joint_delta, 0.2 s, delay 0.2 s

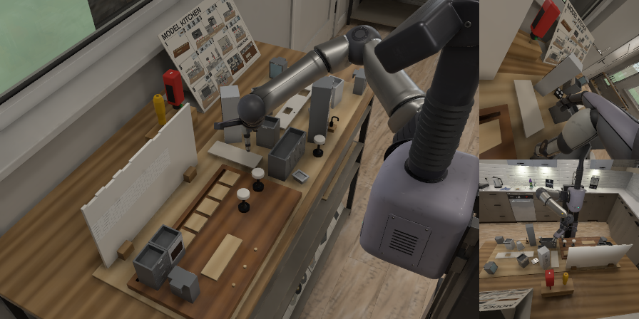R joints 114 45 51 105 -112 -84 123, 519 -229 140, 0 0 -100, 47 -88 0, 69, tips 12 -1 104, 20 80 106, 6 79 106, -8 34 56. Torso joints 827. Base. Camera 43 622 993, 37 -62 -69, -88 -48 -4

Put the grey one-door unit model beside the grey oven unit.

R509596463406515477498499t500500500i500500500m500500500r500500499 B500500500
